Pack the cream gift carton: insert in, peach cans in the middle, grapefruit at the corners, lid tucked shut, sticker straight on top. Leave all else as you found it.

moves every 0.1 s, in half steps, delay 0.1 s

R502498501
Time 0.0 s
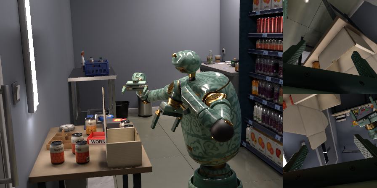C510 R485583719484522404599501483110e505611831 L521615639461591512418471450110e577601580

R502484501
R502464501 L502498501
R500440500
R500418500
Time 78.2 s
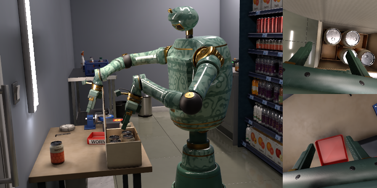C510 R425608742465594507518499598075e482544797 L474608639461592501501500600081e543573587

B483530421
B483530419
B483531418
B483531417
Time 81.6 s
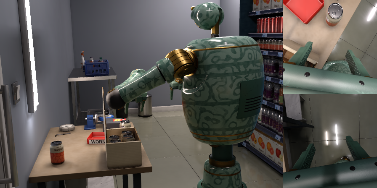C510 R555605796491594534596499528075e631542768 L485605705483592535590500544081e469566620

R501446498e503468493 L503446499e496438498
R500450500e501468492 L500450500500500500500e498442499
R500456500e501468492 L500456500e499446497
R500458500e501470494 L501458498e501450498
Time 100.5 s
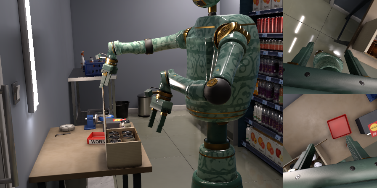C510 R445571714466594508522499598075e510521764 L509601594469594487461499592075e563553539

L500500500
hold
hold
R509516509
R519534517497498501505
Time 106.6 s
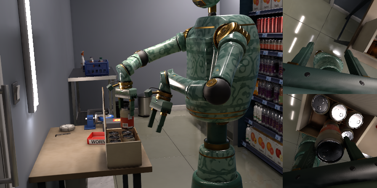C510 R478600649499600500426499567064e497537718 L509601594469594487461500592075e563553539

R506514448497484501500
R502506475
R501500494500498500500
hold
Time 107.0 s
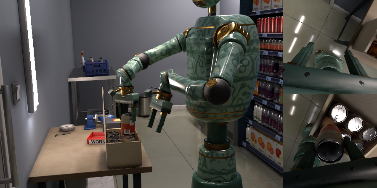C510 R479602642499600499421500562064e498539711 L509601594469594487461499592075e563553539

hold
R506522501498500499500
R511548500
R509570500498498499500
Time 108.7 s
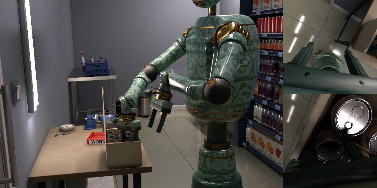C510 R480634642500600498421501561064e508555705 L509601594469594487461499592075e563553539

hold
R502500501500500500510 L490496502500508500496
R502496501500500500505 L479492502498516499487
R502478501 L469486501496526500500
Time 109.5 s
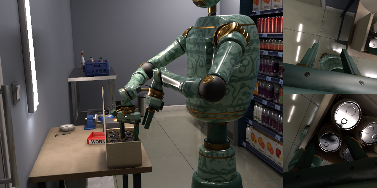C510 R480618642498600497420500560068e504550709 L496596594467594494495505600045e558549539

R490420517491484511488 L455478498494536499492
R479436539489478515500 L454478499494536499500
R469452561491474516493 L456480500494534499491
R465462579492474514500 L454478499493534501500
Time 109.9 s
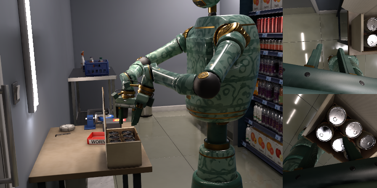C510 R476606649489599490412496548052e501544724 L488592594467594498519508598028e553546540

R463466589493476510493 L454478499493536501492
R465470589495480507500 L458480501494536499500
R466470592495480507494 L455482502494536499492
R469470594496480505500 L456484505496536498500
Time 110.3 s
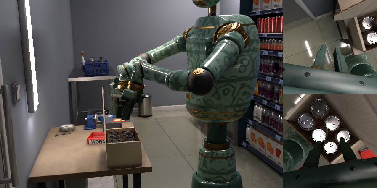C510 R468598669485597483406491532039e504539745 L477588594467594503545513588012e547544543

R471470594497482503494 L457484507498534499495
R470470592495482502500 L457484507498534499500
R470472592495480502497 L459488508498536499495
R468474591494480499500 L460490511501536498500
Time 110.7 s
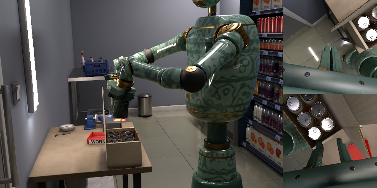C510 R461592690486596477402490519030e511534761 L468585595471595511567512573000e542542547

R465474589490478498500 L461492513503536499500
R458478580486476496500 L461492513503536499500
R454484569485474495500 L466496513505536498500
R450494543481474494500 L468500512508534497500
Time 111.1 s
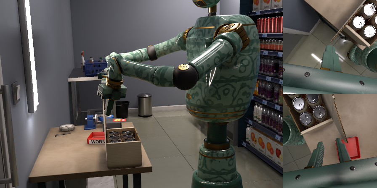C510 R453587707494594465400494502030e515531767 L460584599477595521585509552000e535541553

R451504518480476491500 L469502510510534498500
R461510500484482493500 L473506512512534499500
R473512492489488495500 L477508512513532499500
R487508494 L482508512513530499500
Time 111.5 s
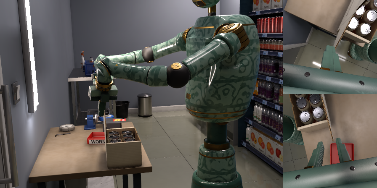C510 R443589709506588453401500487030e509534758 L453586602487592537596502527000e530540561

R497502497 L485508509514528498500
L490508507513522499500
L496506505509514500500
L497502501504506500500
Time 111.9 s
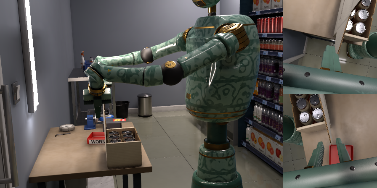C510 R443589709506588453401500487030e509534757 L451587603494589546599499513000e525538568

L500500500
hold
hold
R504514486 L507524505500498500500
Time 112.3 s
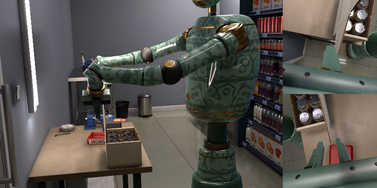C510 R443589708505588453401499488030e509534757 L451588603494588546599500513000e525538569

R505530474 L513546510502496501500
R504540471 L511552516
R504540476 L503544519
R504534482 L498534519
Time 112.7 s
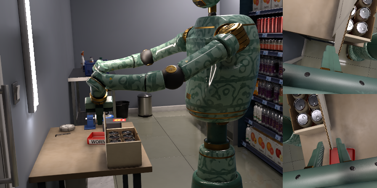C510 R444597703506588453401500487030e508538753 L452598606494588547599500514000e527544570

R505522489500502500481 L501520513
R513508495500516500500 L522510510
R525502498500530500500 L541502505
R530498500500538500500 L540498503
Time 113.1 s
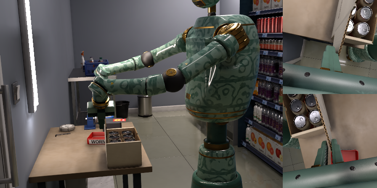C510 R446600701500588453400500499011e511540757 L456601609493588547599500514000e530547568

R531498499500538500500 L531498505
R528498495500538500500 L524498506
R527498494500538500500e526486536 L523498508
R528498491498538499500 L524498511
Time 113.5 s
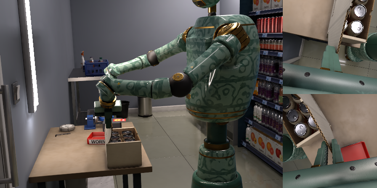C510 R452600701486589456404499528011e518538766 L462601610493588546599500514000e535550563

R531498490498538499500 L526498511
R530498487498538499500 L525498513
R526496485498538499500 L524498515
R526496481498538499500 L522498519503502499500
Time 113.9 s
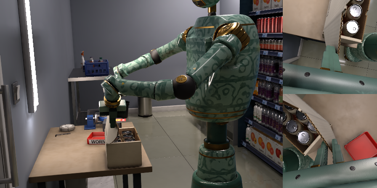C510 R457600698474588461417499555012e522537771 L466601612493588546599500515000e538552561

R526498481501538498500 L523496521
R524500480501538498500 L520496524
R522498479500538500500 L519496526
R520498478498538499500 L516496527
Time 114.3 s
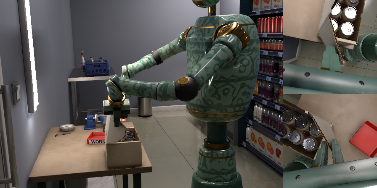C510 R462600694463588470436499577012e522539770 L470601616494588547599500514000e539553560

R519500476498538499500 L515496526
R516500474500538500500 L514496528
R514500473501540498500 L512496527
R511498474501538498500 L509496528
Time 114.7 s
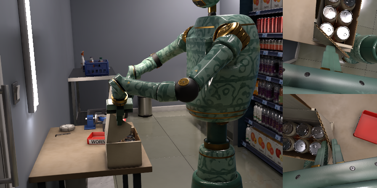C510 R466600689457588482461500592011e520544764 L472601621493588547599500514000e539554561

R510498472500538500500 L509496530
R509500471500540500500 L506498531
R505500474500536500500 L505498528
R503500484502522501500
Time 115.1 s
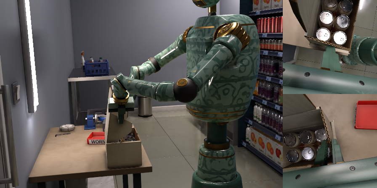C510 R467600683453588494488500599011e516550755 L474601627494588547599500514000e538555563

L500498509
hold
hold
hold
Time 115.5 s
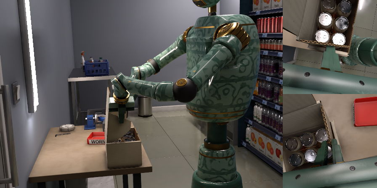C510 R467600683452588497492500600011e516551753 L474600628494588547599500514000e538555564

R508510506499500513500e511504514 L512508499
R517520510496500524489 L523518497500498500500
R518516508496500520500 L521514498
R510506502497500512500 L511506500
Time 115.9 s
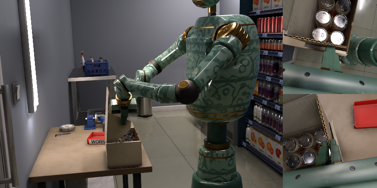C510 R469603684442581495492501600003e520553757 L477603627493588547599500515000e541557562

R506504501499500508500 L506506501
R508508501500500511500 L508508501
R514516502498500519500 L514514504
R518524504495500526500 L518522504
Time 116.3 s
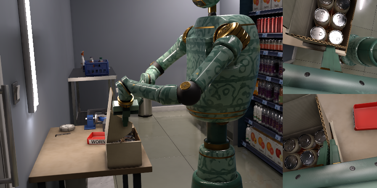C510 R471605684434575494492501600003e523555758 L479605627494588547599499515000e542558562

R521530503496500529500 L520526504
R521534503496500529500 L518530504
R518538504496500529500 L516530503
R516540503494500528500e525526493 L514532502
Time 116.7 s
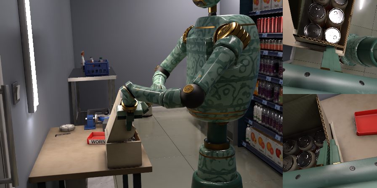C510 R475612685417555492491502600003e531562758 L483612628494588547599499515000e546561562

R514536502496500524500e520522489 L512528503
R511532500496500518500 L507524503
R506520501498500510500 L504514502
hold
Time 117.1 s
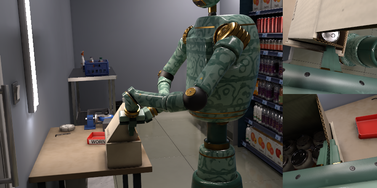C510 R477617685408539490491503600003e535566756 L485617628494588547599499515000e547563562

R502506501
hold
L501496498
L500480485
L497462468497500501513
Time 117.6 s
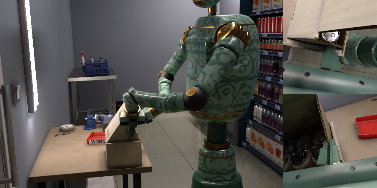C510 R477617685408539490491503600003e535566756 L485616628494588547599499515000e548563561

L487438459490500502500
L473418457482498505528
L461408465474498508500
L455406478469496510519
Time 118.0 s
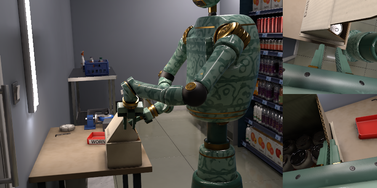C510 R477617685408539490491503600003e535566756 L481601619490592538599504516034e542553555

L454406506467496511500
L459418534467496511510
L470440568469496510500
L480462590474498508507
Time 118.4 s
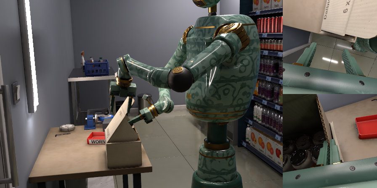C510 R477617685408539491491503600003e535566756 L471583622481597514597517516063e528540565

L487474599479498508500
L494480598483498508500
L515492575489498506500
L534506546494500504500e496508533
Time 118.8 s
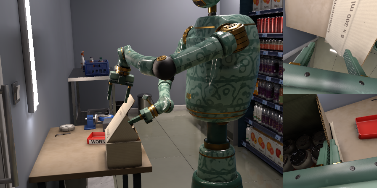C510 R477617685408539490491503600003e535566756 L469578643476597499596524514070e519533584

L544524524497500503500e506522507
L545538511498500504503
R503504499 L537550505499500506500
L529558504499500506500
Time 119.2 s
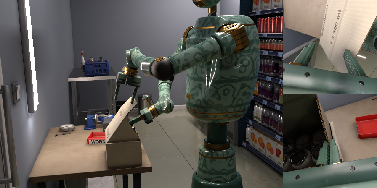C510 R477618685409540490491503600003e535567756 L478583648472596496595528514072e521539584

L518564504499500506500
L510568502499500506500
L500566500501500507500
L491562500501500507490
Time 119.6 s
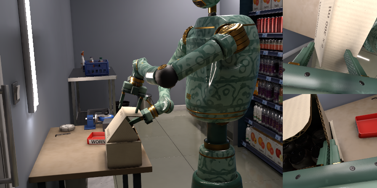C510 R477618685409540491491503600003e535567756 L480596648467594495593533514071e524546584

L482552496499500506500
R500498500500500500519 L474538495
R500498500 L483524495498500504500
hold
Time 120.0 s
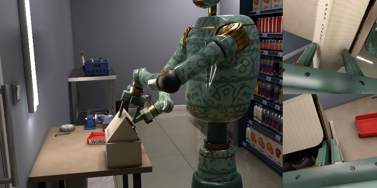C510 R477618685409541491491503600022e535567756 L477605648464593495592536514062e526550585

hold
R504498502
R521490503
R540482509499500497507 L497504497499500502497
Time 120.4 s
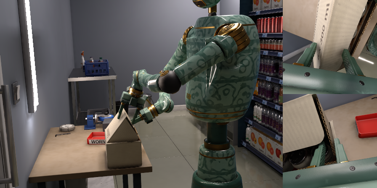C510 R478617685409541491491503600022e536567757 L477605648464593495592537514062e526550585

R544474528502496490500e512472542 L501510498499500506500
R537472549506492481516 L505516498500500511497
R515478566507488475500 L510522498499500513500
R498484574509486471509 L512524499497500512494
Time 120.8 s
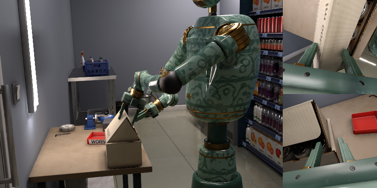C510 R487612693414550488487501599038e537556769 L478606649458591494590542513058e528552585

R492484577510486467500 L509522500497500512500
R493484576508486466509 L509520500498502510490
R494484574508486466500 L505514498500502504490
R494486567509488471504 L503508499500500500507
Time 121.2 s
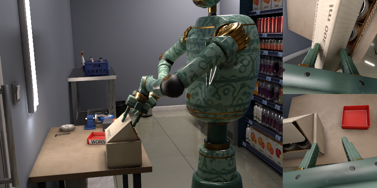C510 R485608712433572483475499597056e539535783 L480610649450587493586550512047e530554584

R496492538505492485500
R497498512
L497502497500500500497
hold
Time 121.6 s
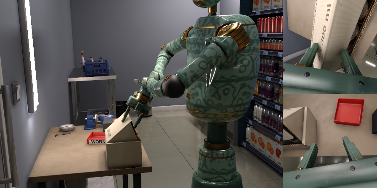C510 R485607717439577482472499596060e541530785 L480610649451587493586550513056e530555585

L500500500
L500500500500500500496
L500500500500500500509
hold
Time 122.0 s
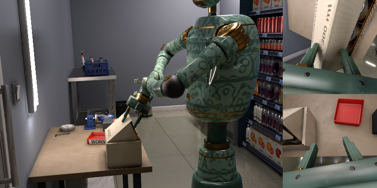C510 R484607717439577483472499596060e540530785 L480610649450587493586550513053e530555585

hold
hold
R500500500 L503514499
L505526498501500498500
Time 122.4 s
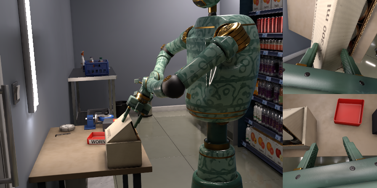C510 R485607717439577483472499596060e540530785 L481610649451587493586550513055e530555585

L512534499
L514534498
L522528499501500498500
L530522500500500496500
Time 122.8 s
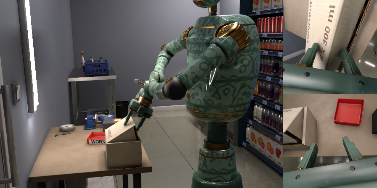C510 R485607717439577483472499596060e541530785 L484616649451587493586549513056e532558585

L534524502501500494500
L531530503
L523538503502500496500
L514540502
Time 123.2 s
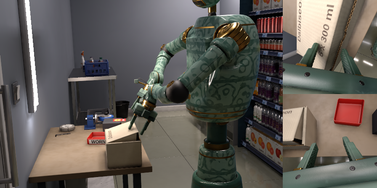C510 R484607717439577483472499596060e540530785 L489621650453588493587547513055e535561585

L508534501
L504526500
L503520499501500498503
L503516499
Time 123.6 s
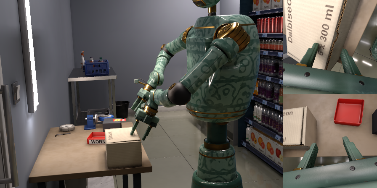C510 R484607717439577483472499596060e540530785 L490627650453588494587547513054e536563586

L503512499
hold
hold
hold
hold
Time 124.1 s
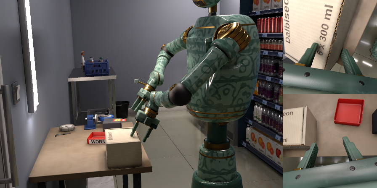C510 R485607717439577483472499596060e541530785 L491629650453588494587547513058e536563586

R499504508506496496497 L501484498499500497497
R499508517513492495494 L501460498e487484490
R498512525520488494500 L498434499503500497500
R499516532526484492496 L500426496509498495500
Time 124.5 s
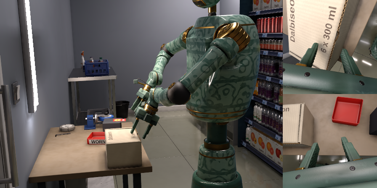C510 R484609720442581487467492594054e540529785 L491621650454589495588546513055e534560584

R496516538528482491500 L494442478517494490500
R496518540528480491495 L486468459523490488500
R495518541527478492500 L475484434520486489500
R496518544527478492495 L468494414512482492500
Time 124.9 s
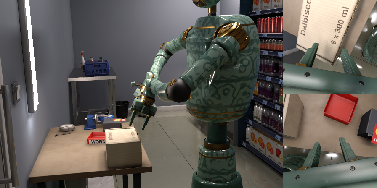C510 R483613729449586496452476584045e539528785 L488612641461592505589537526055e535556572

R495518546525476493500 L469498407501478498500
R493520550524474495495 L468496409489476504500
R493520551524474500500 L474494425481478504500
R493520551523474502495 L480494441478482506500
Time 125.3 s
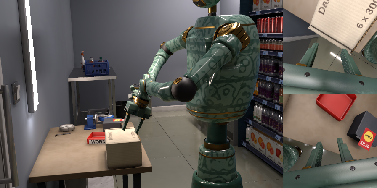C510 R481618741452588504434461565030e540526786 L481611621460591490583540538055e537553563

R494520552523472503500 L486496459480486506500
R493518550521472507496 L492498474485490504500
R493516551519474511500 L497498488492496503500
R491516551518474513500
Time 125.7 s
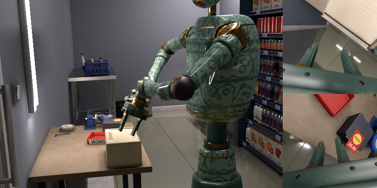C510 R480622751447585507426450546026e543526787 L479611616458589480580546539055e536553564

R492516549517474516500
R492514547515476520500
R493512545514478522500
R494510543515478524500
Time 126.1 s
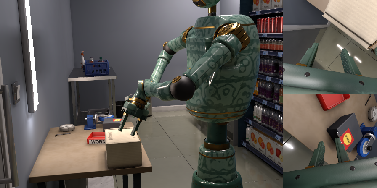C510 R478625762435576506428436525026e545526788 L479611616458589480580546539055e536553564

R493510541515480526500
R493508541514482528500
R495506537512484527500
R495504531510486526500
